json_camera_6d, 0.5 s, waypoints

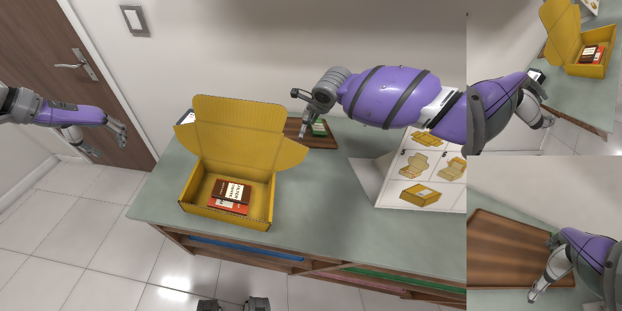R 272 -106 601, -4 70 71, 45 -62 64, 96, tips 15 -13 122, 21 107 123, 4 107 125, -12 107 121. L -320 -21 401, 0 64 77, -76 49 -41, 39, tips 15 -20 124, 21 -74 125, 4 -74 125, -13 -75 122. Base. Head 0 50. Camera 1317, 0 -64 -77
{"right": {"position": [0.272, -0.106, 0.601], "rotation": [-0.889, -0.351, 0.293, 0.455, -0.619, 0.640], "gripper": 0.096, "thumb": [0.015, -0.013, 0.122], "index": [0.021, 0.107, 0.123], "middle": [0.004, 0.107, 0.125], "ring": [-0.012, 0.107, 0.121]}, "left": {"position": [-0.320, -0.021, 0.401], "rotation": [0.645, 0.586, -0.490, -0.764, 0.495, -0.413], "gripper": 0.039, "thumb": [0.015, -0.020, 0.124], "index": [0.021, -0.074, 0.125], "middle": [0.004, -0.074, 0.125], "ring": [-0.013, -0.075, 0.122]}, "base": [0.000, 0.000, 0.000], "head": [0.000, 0.874]}

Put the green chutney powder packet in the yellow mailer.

{"right": {"position": [0.287, -0.130, 0.614], "rotation": [-0.970, -0.186, 0.154, 0.241, -0.722, 0.648], "gripper": 0.096, "thumb": [0.015, -0.019, 0.120], "index": [0.021, 0.112, 0.120], "middle": [0.004, 0.113, 0.121], "ring": [-0.012, 0.113, 0.118]}, "left": {"position": [-0.320, -0.021, 0.402], "rotation": [0.645, 0.586, -0.490, -0.764, 0.495, -0.413], "gripper": 0.040, "thumb": [0.015, -0.020, 0.124], "index": [0.021, -0.074, 0.125], "middle": [0.004, -0.073, 0.125], "ring": [-0.013, -0.075, 0.122]}, "base": [0.000, 0.000, 0.000], "head": [0.000, 0.873]}
